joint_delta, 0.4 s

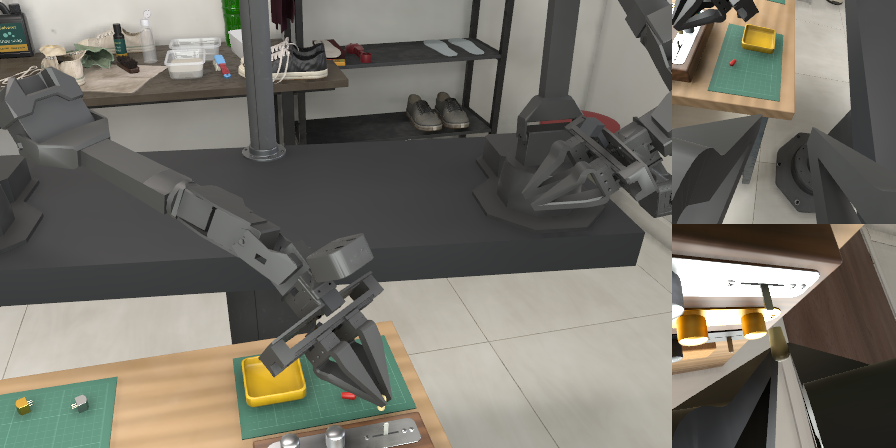R joints 54 59 44 -23 23 29, 521 119 86, 60 58 -55, -68 73 2, 8. L joints -5 -6 125 56 78 63, 346 332 201, 0 -81 -58, -100 0 0, 27. Camera 957 32 538, -86 8 -50, 10 99 -1

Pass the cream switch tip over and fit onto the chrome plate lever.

R497536444519519485492 L500500500500500500499
